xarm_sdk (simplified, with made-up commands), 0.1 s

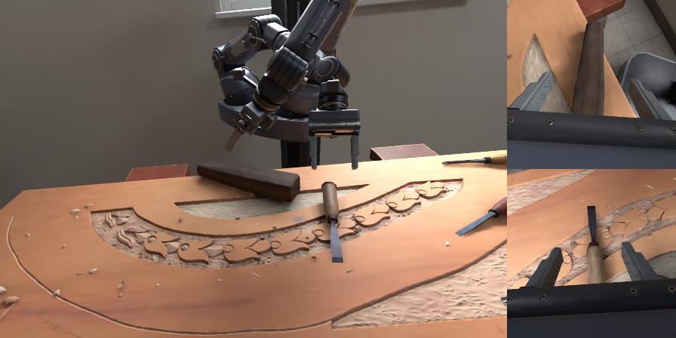R 381 482 930, 58 41 -71, 58 -82 0, 76. L 430 236 950, 16 -59 -80, -97 -26 0, 99. Camera 894 757 1252, -60 -63 -50, -69 72 -8
right.set_servo_cartesian([381.1, 482.4, 929.7, 179.9, -44.9, 35.3])
right.set_gripper_position(588)
left.set_servo_cartesian([430.3, 235.9, 950.1, -179.9, -37.3, -75.1])
left.set_gripper_position(763)

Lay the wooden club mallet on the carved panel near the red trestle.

finish()
